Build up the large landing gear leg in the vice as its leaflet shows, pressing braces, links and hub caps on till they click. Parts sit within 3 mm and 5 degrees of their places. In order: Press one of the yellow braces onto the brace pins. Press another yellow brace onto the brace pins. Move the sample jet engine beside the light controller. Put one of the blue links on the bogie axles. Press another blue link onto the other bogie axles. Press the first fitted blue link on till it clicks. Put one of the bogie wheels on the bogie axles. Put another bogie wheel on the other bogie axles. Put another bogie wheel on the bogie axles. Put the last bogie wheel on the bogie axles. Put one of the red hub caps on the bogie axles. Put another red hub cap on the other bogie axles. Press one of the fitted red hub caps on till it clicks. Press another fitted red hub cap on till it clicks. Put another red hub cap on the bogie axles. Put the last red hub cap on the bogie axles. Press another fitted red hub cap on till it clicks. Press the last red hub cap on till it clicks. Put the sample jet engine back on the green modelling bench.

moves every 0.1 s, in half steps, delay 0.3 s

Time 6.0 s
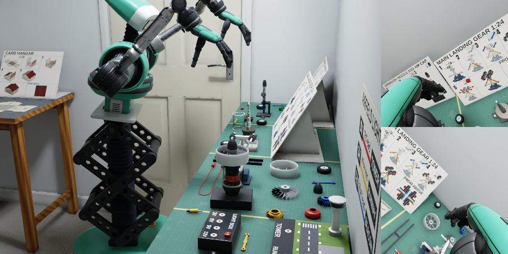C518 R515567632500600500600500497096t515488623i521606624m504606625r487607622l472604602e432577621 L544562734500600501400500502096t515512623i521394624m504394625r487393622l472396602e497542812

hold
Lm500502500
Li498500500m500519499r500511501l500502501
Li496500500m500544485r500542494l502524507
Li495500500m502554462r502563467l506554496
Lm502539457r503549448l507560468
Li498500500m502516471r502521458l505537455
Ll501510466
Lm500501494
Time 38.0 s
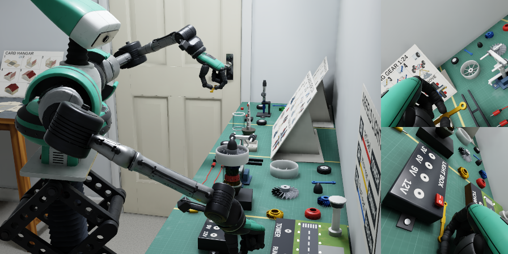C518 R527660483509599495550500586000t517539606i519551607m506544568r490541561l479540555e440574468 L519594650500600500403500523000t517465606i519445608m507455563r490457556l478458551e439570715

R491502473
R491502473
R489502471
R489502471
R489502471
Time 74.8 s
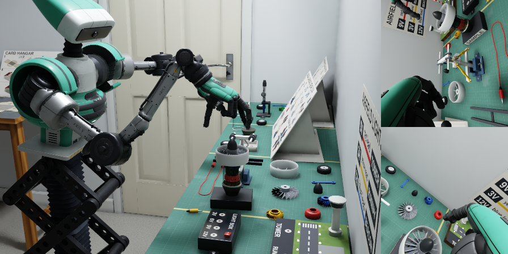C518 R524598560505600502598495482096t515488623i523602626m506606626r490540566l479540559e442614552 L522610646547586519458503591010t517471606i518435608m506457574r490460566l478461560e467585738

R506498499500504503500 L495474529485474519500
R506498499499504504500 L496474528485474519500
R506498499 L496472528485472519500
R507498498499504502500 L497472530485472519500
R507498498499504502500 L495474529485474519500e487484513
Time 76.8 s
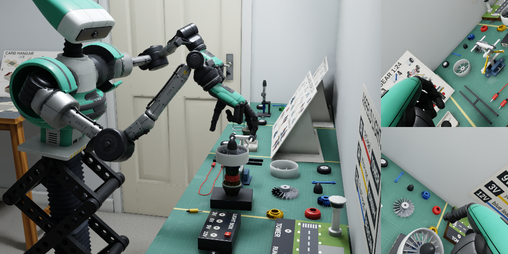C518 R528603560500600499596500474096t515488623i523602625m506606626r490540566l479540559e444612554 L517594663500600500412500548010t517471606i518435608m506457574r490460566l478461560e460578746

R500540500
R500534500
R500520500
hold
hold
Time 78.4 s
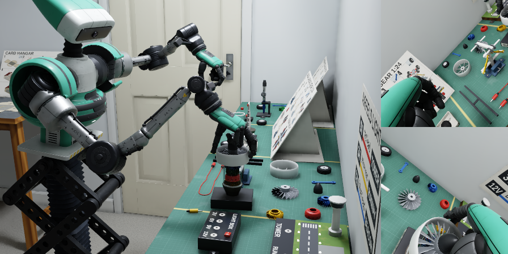C518 R529619560500600499596500474096t515489623i524605625m506598625r490540566l479540559e438621554 L517594663500600500412500548010t517471606i518435608m506457574r490460566l478461560e460578745

Rt501530503r500500497l501500497
Rr500500497 L501500498
Rl501500498
Rr500500497l500500498
hold
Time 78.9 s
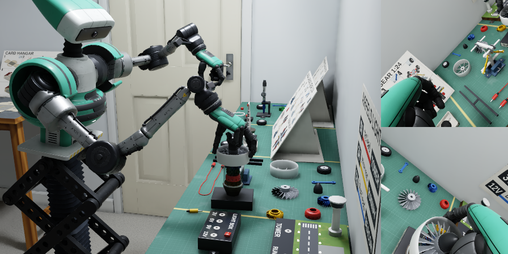C518 R528618560500600499596500474092t515493624i524601626m506599625r490540563l479540556e438621554 L517594663500600500412500548010t517471606i518435608m506457574r490460566l478461560e460578745

R500478500r500500497l500500498
R501450498
R496432489t500528502m500484499r499501498l500501498
R485432478
R473448463500502500500
R467466448t499527502i499488503r500501499l500501499
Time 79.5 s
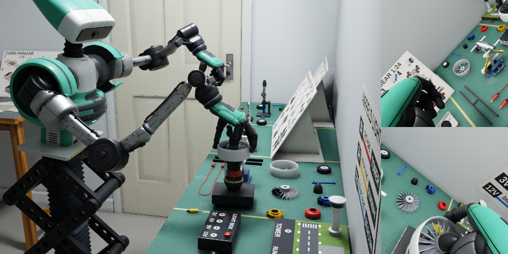C518 R529613559500600499596500474092t516494625i524601626m506599626r491540558l479540553e439619554 L518594663500600500412500548010t517471606i518435608m506457574r490460566l478461560e460578745

R465478442500502500500
R465480442
R463480443500502500500i499486503r500502499
R463480443500502500500
R463480443500502500500
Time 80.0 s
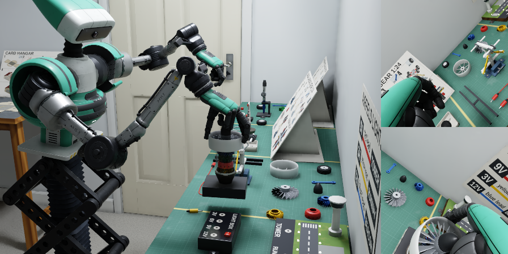C518 R521603547500600500596500472092t515494625i524602625m506599626r490542557l478542551e439615548 L518594663500600500412500548010t517471606i518435608m506457574r490460566l478461560e460578745

R465480442500502500500
R465484442500504500500
R463488443
R462492442499502502500
R463494440499502502500
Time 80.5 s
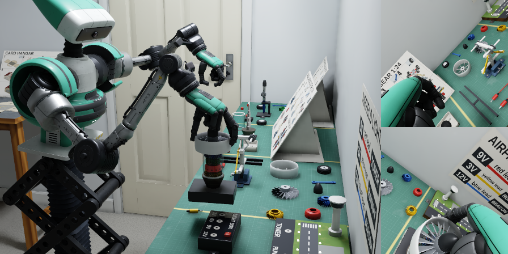C518 R512599532501600500596499470091t515494625i524601626m506599626r490543556l478542551e433615541 L517594663500600500412500548010t517471606i518435608m506457574r490460566l478461560e460578745

R463498440
R463504443500502500500
R463508443
R465508442500502500500t501526502
R465508442500504500500
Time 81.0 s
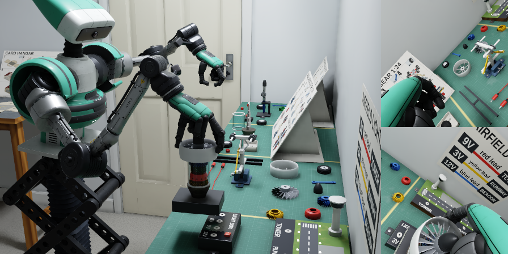C518 R502599515500600500595500469091t515494625i524601626m506599626r490543556l478542551e427615534 L517594663500600500412500548010t517471606i518435608m506457574r490460566l478461560e460578745

R463510443
R463510443
R463510443500502500500
R465514444500504500500
R467520448
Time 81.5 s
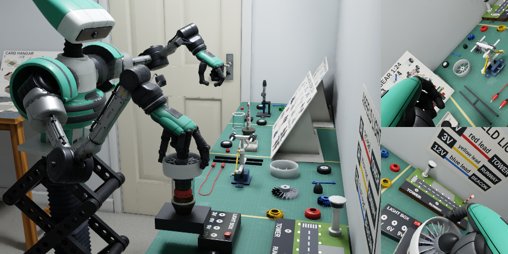C518 R492603500500600500594500466091t515494624i524601626m506599626r490543556l478542551e418616529 L517594663500600500412500548010t517471606i518435608m506457574r490460566l478461560e460578745

R476528463
R486536482
R497534495
R499526502
R499512502
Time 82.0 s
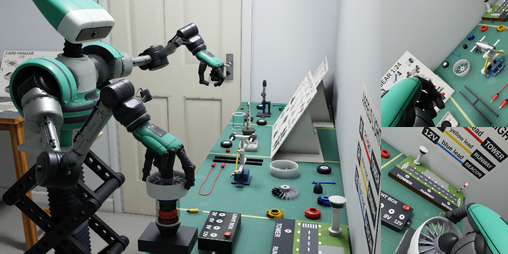C518 R485610487500600500594500465091t515494624i524601626m506599625r490543556l478542551e411618527 L517594663500600500412500548010t517471606i518435608m506457574r490460566l478461560e460578745

hold
hold
hold
hold
hold
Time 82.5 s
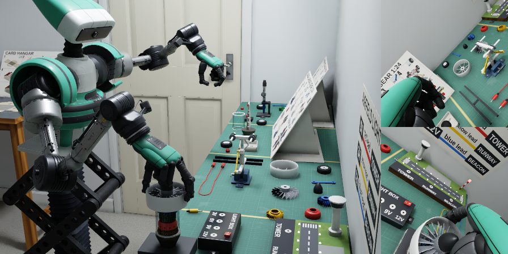C518 R485615487500600500594500465091t515494624i524601626m506599625r490543556l478542551e408621528 L517594663500600500412500548010t517471606i518435608m506457574r490460566l478461560e460578745

R499494502
hold
hold
hold
R500500503
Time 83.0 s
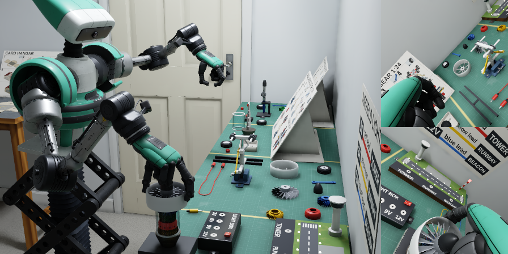C518 R485615487500600500594500465091t515494624i524601626m506599625r490543556l478542551e408621528 L517594663500600500412500548010t517471606i518435608m506457574r490460566l478461560e460578745

R499504502
R499506502
R499504502
R499504502
R499506502
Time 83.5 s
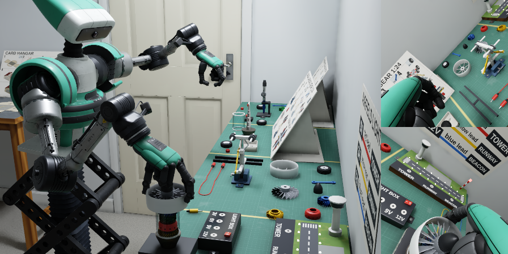C518 R485617487500600500594500465091t515494624i524601626m506599625r490543556l478542551e408622528 L517594663500600500412500548010t517471606i518435608m506457574r490460566l478461560e460578745

R499506502
R499506502
R499506502
R500508500
hold
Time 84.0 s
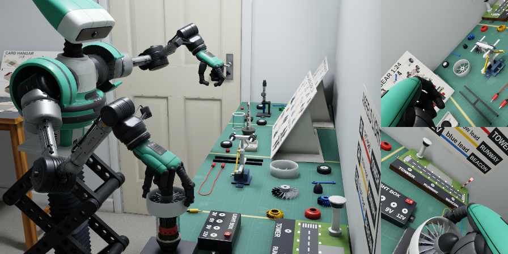C518 R485619487500600500594500465091t515494624i524601626m506599625r490543556l478542551e407623529 L517594663500600500412500548010t517471606i518435608m506457574r490460566l478461560e460578745

R500496500500500500500
hold
R500498500
Ri498489502m501484500
hold
hold
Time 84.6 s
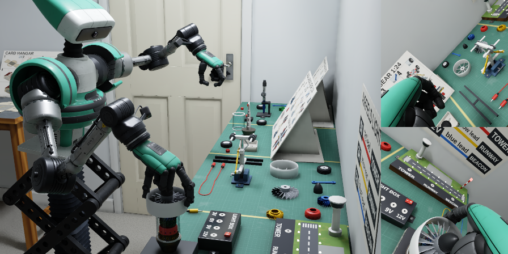C518 R485619487501600500594499465091t515494624i524601626m506599625r490543556l478542551e407623529 L517594663500600500412500548010t517471606i518435608m506457574r490460566l478461560e460578745

R500500500t500523502i499490502m500485500
Rt500510502i500496501m500493500
Rt500499500i500501500m500501500
Ri500501500m500501500
Rt500499500i500501500m500502500
Ri500501500m500502500
Rt500498500m500504500
Rt500497499i500502499m500505500r500498504l500499501
Rr500499503l500498505
Rr500498507l500499504
Ri500503499r500500504
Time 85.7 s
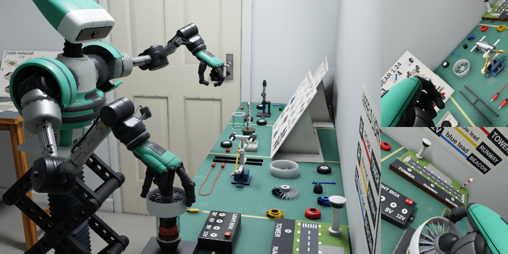C518 R485619487501600500594499465096t515489623i524604625m506604626r490543556l478542551e407623529 L517594663500600500412500548010t517471606i518435608m506457574r490460566l478461560e460578745

Rr500500504l500500502
Rt500501500r500500502
Ri500501500r500500502
Ri500499500l501500502
Rr500499501
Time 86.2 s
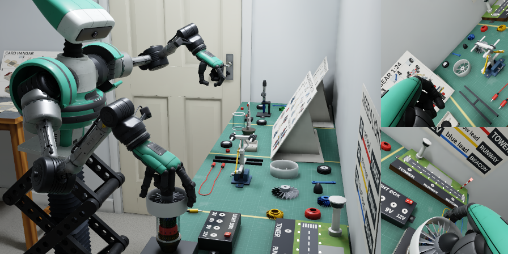C518 R485619487501600500594499465096t515487623i524606624m506606626r490541563l478540556e407623529 L517594663500600500412500548010t517471606i518435608m506457574r490460566l478461560e460578745

Rr500499501
Rr500499501l500499501
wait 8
R500502500
hold
hold
hold
hold
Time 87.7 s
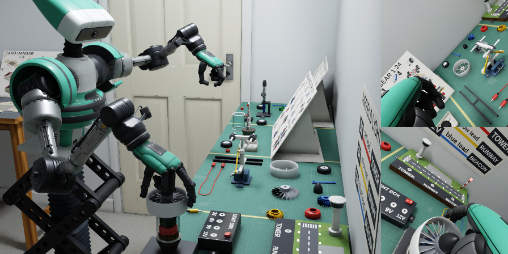C518 R485619487501600500594499465096t515488623i524606624m506606626r490540566l478539559e407624529 L517594663500600500412500548010t517471606i518435608m506457574r490460566l478461560e460578745

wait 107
R500456500
R500412500
R500392500
R499402502
R498438499
R500478500
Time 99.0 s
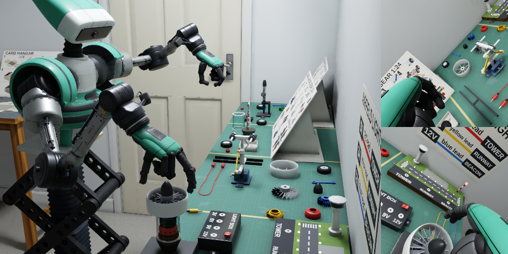C518 R485607487501600500594499465096t515488623i524606624m506606626r490540566l478539559e410619527 L517594663500600500412500548010t517471606i518435608m506457574r490460566l478461560e460578745

hold
hold
hold
Ri499500500m500493500
Ri496500500m499470495
Ri493500500m499447475
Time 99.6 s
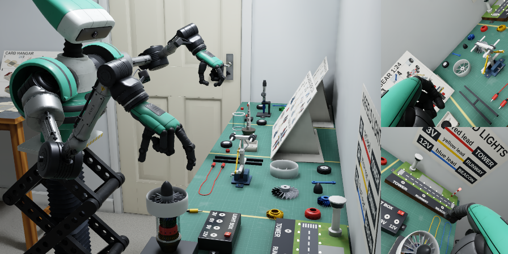C518 R485597487501600500594499465096t515488623i524606624m506606626r490540566l478539559e414611523 L517594663500600500412500548010t517471606i518435608m506457574r490460566l478461560e460578745

Ri493500500m500450459
Rm501472458
Rm501491475
hold
Rm500500497
